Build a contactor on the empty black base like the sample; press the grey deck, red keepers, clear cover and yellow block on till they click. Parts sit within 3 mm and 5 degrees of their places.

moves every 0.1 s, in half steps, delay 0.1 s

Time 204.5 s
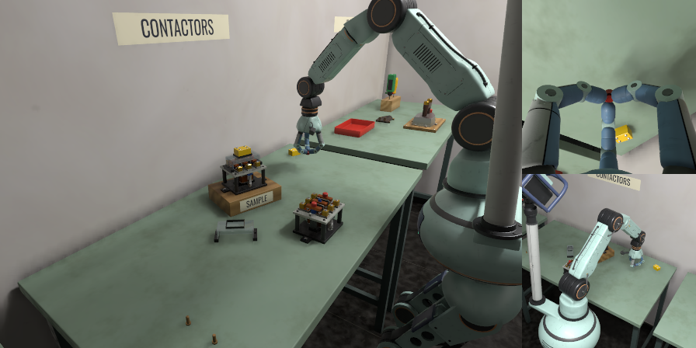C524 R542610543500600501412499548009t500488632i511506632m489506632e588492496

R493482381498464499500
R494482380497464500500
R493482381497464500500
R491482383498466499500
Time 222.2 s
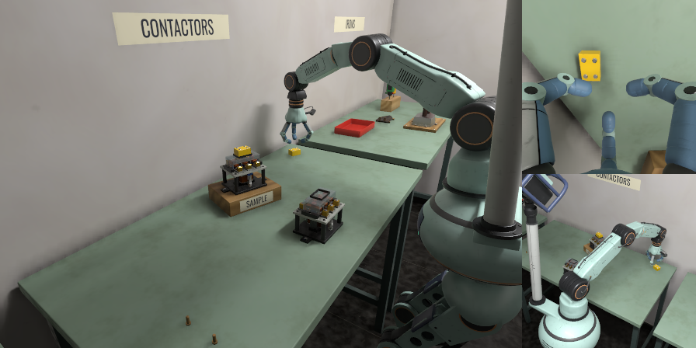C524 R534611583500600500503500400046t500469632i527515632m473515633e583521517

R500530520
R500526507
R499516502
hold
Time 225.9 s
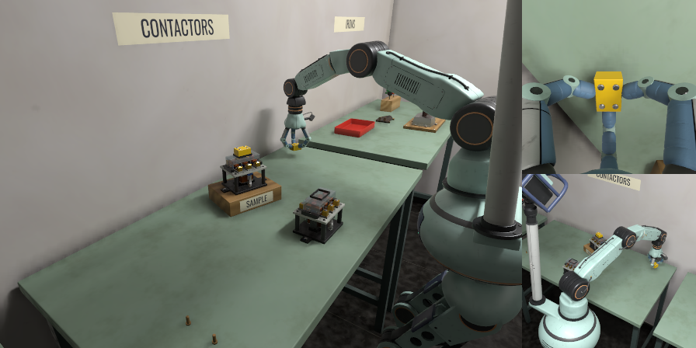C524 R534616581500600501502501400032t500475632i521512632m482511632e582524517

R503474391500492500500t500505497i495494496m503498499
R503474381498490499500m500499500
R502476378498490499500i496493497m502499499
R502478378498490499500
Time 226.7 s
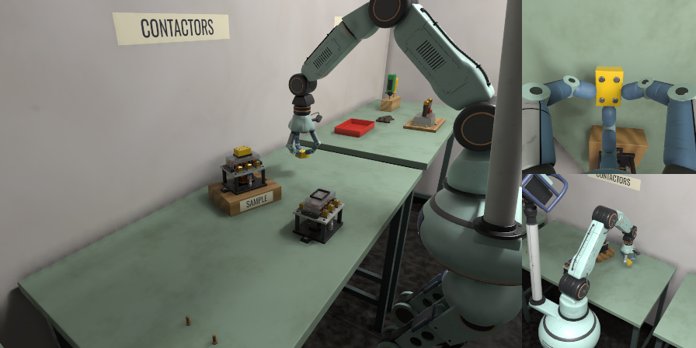C524 R534606531500600502516502401028t500475632i520513632m486508630e587489489

R501476380498490499500
R503476381498488499500
R502476378498488499500
R501478380498490499500
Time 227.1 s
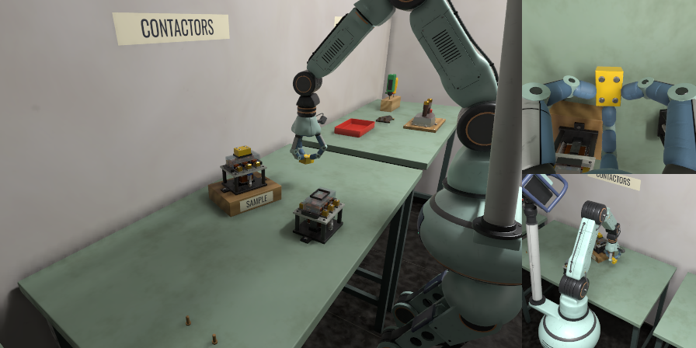C524 R535601505500600502524502403028t500475632i520513632m486508630e591480476

R500478382498490499500
R501476383498490499500
R503476381498490499500i496492496m500500499
R501476377498490499500
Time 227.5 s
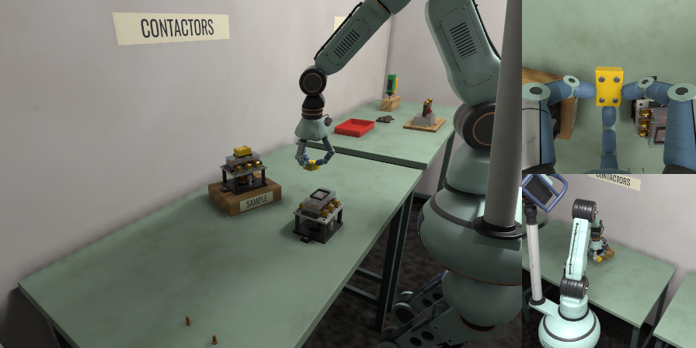C524 R536596479500600502531502405028t500475632i520513632m486508630e597474464

R500478379498492499500
R501480387498492499500
R501484397
R500496417497496500500
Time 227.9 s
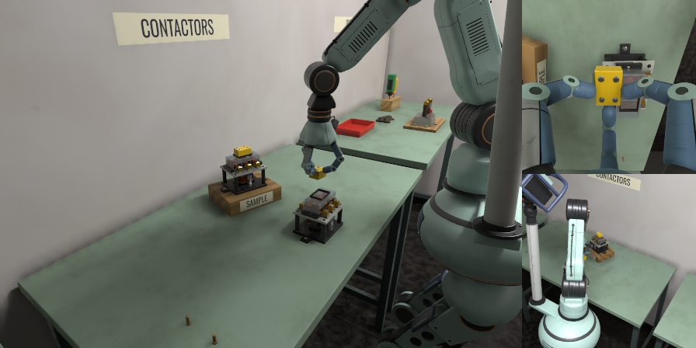C524 R536591454501600503537503407028t500474632i521512632m486508629e601471456

R499512439497496500500
R498524463
R498526483t500504498i497495498m498501501
R498520496t500502499i499497499m497502502
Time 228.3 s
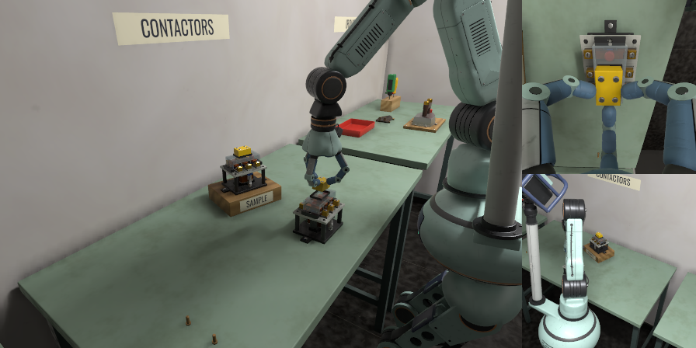C524 R536594442500600502539502408028t500474632i521512632m486508629e599471452

R500510500
hold
hold
hold
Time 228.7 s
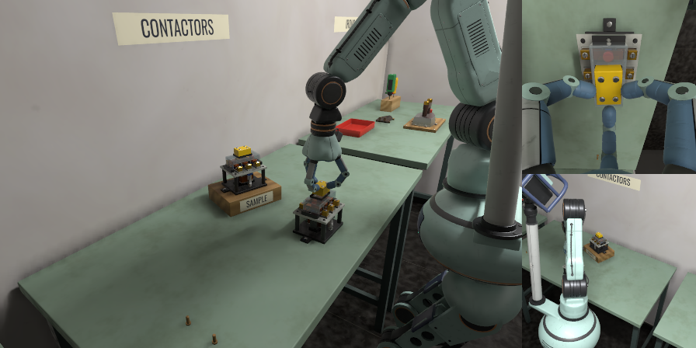C524 R536596442500600502539502408031t500474632i522512632m484510631e597472452

R495502496502500497500
R492502494503502492500
R492502494503502492500
R495502496
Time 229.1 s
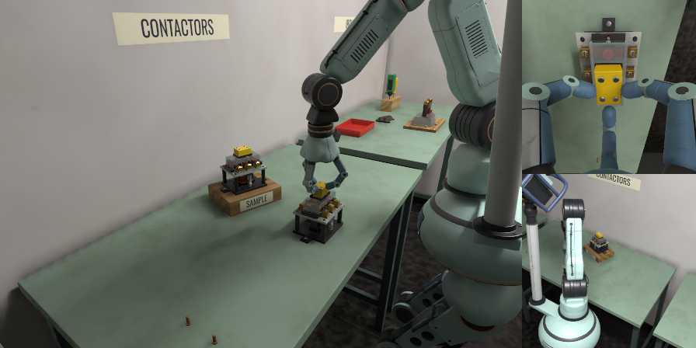C524 R535596441504600503538502408031t500474632i522512632m483510631e595473451

R500506497501500498500
R501506498
R500508500
R500508500
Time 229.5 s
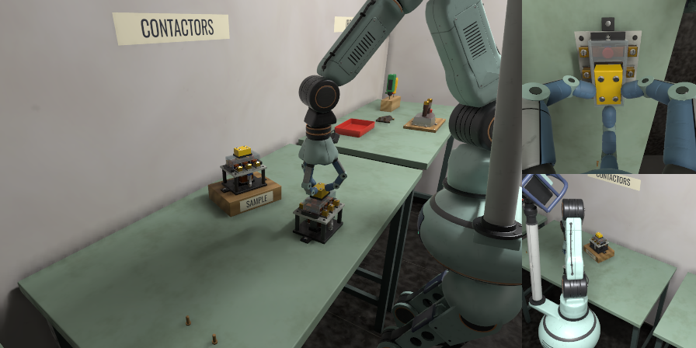C524 R535597441505600504538502408031t500474632i522512632m483510631e593474450

hold
R500504500i497497498
Rt500503499i496497498m501499499
Ri495496498m502499499
Ri496497498
Rt500501499i499499499m500500501
Rt500499500i501500500m498501501
Rt500496500i503501500m496503501
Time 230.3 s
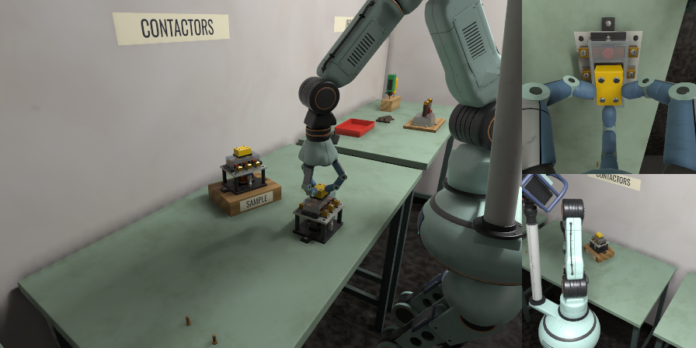C524 R535598441505600504538502408030t500475632i522512632m485509630e593474450

Rt500495500i504502500m495503500
Rt500497500
Ri501501501m495503501
Rt500500501m495502501
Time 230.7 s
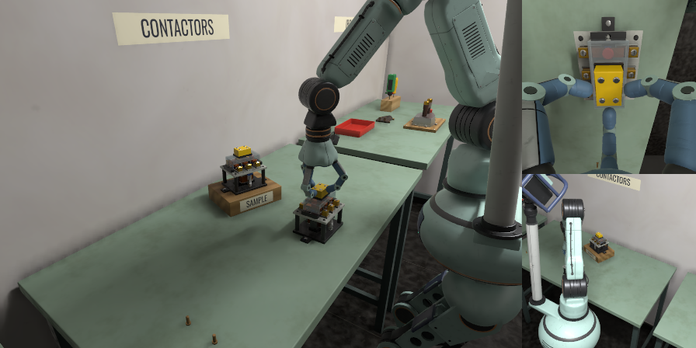C524 R535598441505600504538502408039t500470632i525514632m480512631e592475450

Rt500501501m496502501
hold
Rm499501501
R500498500
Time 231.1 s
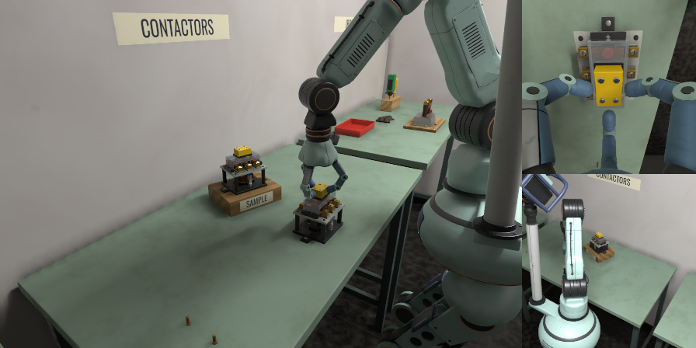C524 R535598441505600504538502408042t500471633i525514633m476514632e592475450

R500492500
R502484501
R507480510
R511482519
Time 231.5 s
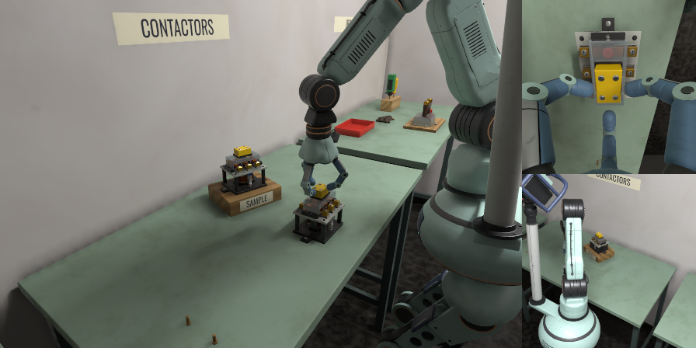C524 R535596441505600504538502408042t500471633i525514633m475515633e594474450

R509490514
hold
hold
Rt500506500i495497500m505497500
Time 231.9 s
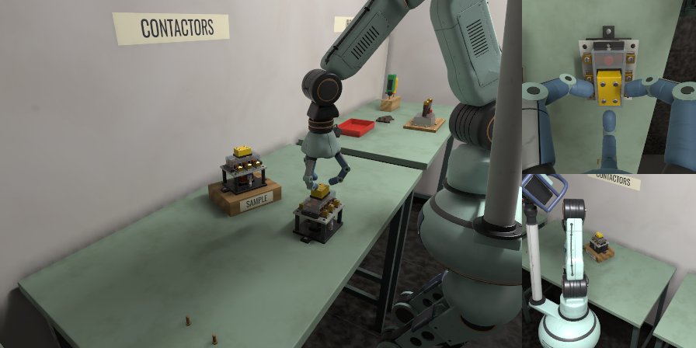C524 R537594443505600504538502408042t500471633i525514633m475515633e597472452

Rt500512500i489494500m510494500
Rt500512500i489494500m510494500
Rt500509500i490494500m510494500
Rt500506500i495497500m505497500
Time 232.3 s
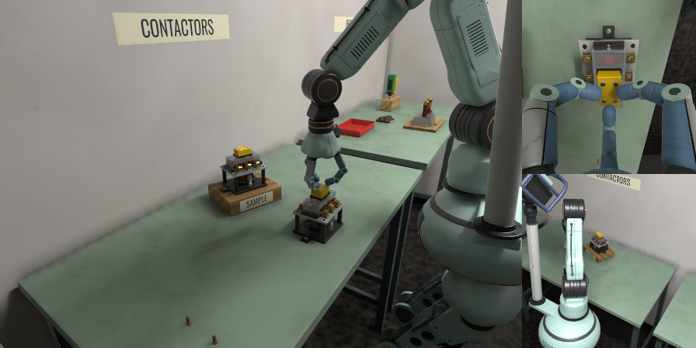C524 R537594443505600504538502408020t500483633i515509633m484509633e596472452

Rt500501500i496498500m504497500
Ri499500500m501499500
Rt500501499i496498498m504498498
Rt500502500i499500500m501500500
Rt500502499i497498498m503498498
Rt500501500i501500500m499500500
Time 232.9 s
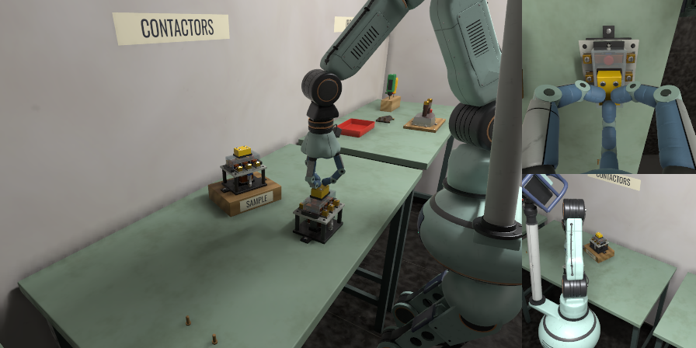C524 R537594443505600504538502408008t500487632i510506632m490506632e596472452

R500508500
R500514500m499501501
R500516500
R500514500
